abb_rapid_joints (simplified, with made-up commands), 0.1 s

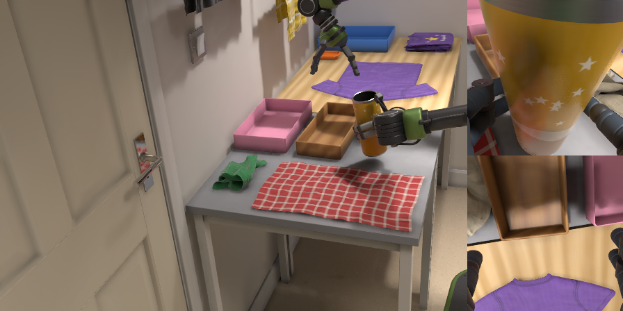R joints -3 57 17 2 -114 3, 664 -186 181, -1 0 -100, 100 0 -1, 126, tips 0 -75 146, 12 74 147, -12 74 147. L joints 10 -12 89 74 -91 12, 466 83 125, 65 -60 -47, -61 -77 15, 64, tips 0 41 145, 12 -40 147, -12 -40 147. Torso joints 765. Base. Camera 62 1533 849, 46 -76 -47, -88 -46 -11
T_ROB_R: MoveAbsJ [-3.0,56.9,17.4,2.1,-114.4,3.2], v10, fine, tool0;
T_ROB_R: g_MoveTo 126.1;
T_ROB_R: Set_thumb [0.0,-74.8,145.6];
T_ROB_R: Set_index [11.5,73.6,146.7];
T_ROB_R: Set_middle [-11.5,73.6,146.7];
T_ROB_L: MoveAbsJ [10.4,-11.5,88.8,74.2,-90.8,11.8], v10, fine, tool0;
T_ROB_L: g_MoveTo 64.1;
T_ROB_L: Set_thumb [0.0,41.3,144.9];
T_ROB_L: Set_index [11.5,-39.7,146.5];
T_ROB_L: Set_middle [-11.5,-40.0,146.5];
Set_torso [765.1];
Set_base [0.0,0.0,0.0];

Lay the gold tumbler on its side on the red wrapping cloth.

T_ROB_L: MoveAbsJ [12.8,-12.5,90.4,77.4,-89.2,19.8], v150, fine, tool0;
T_ROB_L: g_MoveTo 49.1;
T_ROB_L: Set_thumb [0.0,16.4,139.7];
T_ROB_L: Set_index [11.5,-17.8,142.6];
T_ROB_L: Set_middle [-11.5,-18.1,142.6];
